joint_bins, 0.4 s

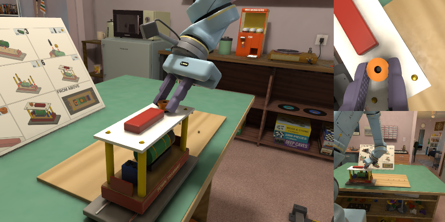R joints 23 31 6 119 -108 -51 -121, 519 -26 152, 24 58 -78, 93 -37 0, 24. Torso joints 505. Camera 326 352 295, 40 -84 -36, -89 -45 4

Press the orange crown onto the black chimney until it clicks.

128 128 128 127 128 128 128 137 128
